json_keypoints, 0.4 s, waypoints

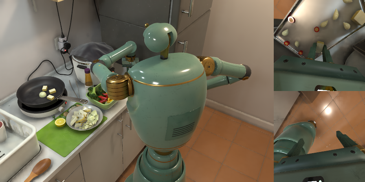R 182 -321 711, 0 0 -100, 0 -100 0, 110. L 516 -9 903, -1 0 -100, 37 93 0, 21. Base. Camera -798 551 1869, 71 -33 -61, -41 -91 1
{"right": {"points": [182.2, -320.9, 830.7, 182.1, -255.9, 710.7, 182.1, -385.9, 710.7]}, "left": {"points": [517.3, -8.7, 1022.8, 524.1, 10.4, 902.8, 508.8, -27.8, 902.9]}, "base": [0.0, 0.0, 0.000]}

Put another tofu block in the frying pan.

{"right": {"points": [182.0, -320.7, 830.8, 182.0, -255.8, 710.8, 181.9, -385.8, 710.8]}, "left": {"points": [480.7, 87.6, 1144.7, 482.9, 107.6, 1024.7, 477.6, 67.5, 1024.7]}, "base": [0.0, 0.1, 0.000]}
